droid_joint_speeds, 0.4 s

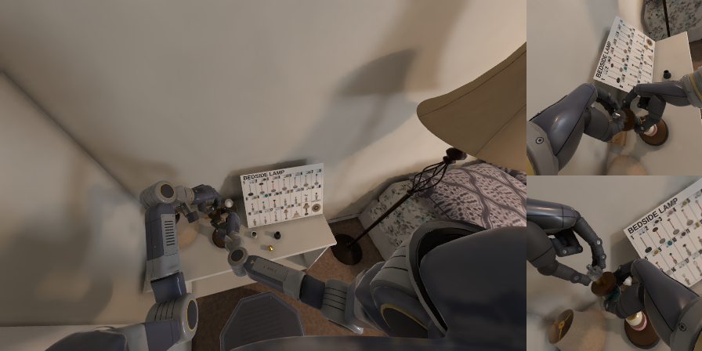R joints -24 5 -31 69 -76 -42 167, 477 96 223, 58 69 -42, 76 -65 0, 32, tips 16 23 124, 24 69 125, 6 71 125, -10 43 56, -22 42 51. L joints -15 19 16 93 25 -88 -53, 485 100 291, 1 0 -100, -58 82 0, 19, tips 16 -28 124, 23 -63 125, 7 -61 125, -10 -43 55, -22 -42 51. Torso joints 785. Base. Camera 108 -16 901, 62 -15 -77, -23 -97 0

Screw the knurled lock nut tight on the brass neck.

[0.00, 0.00, 0.00, 0.01, 0.00, 0.00, 0.00, 0.82, 0.000, 0.000, 0.000, 0.000, 0.000, 0.000, 0.000, 0.000, 0.000, 0.000, 0.000, 0.000, 0.000, 0.000, 0.000, 0.12, 0.30, 0.00, -0.39, 0.18, -0.46, -0.83, 0.96, 0.000, 0.000, 0.000, 0.000, 0.000, 0.000, 0.000, 0.000, 0.000, 0.000, 0.000, 0.000, 0.000, 0.000, 0.000, 0.000, 0.000, 0.000, 0.000]
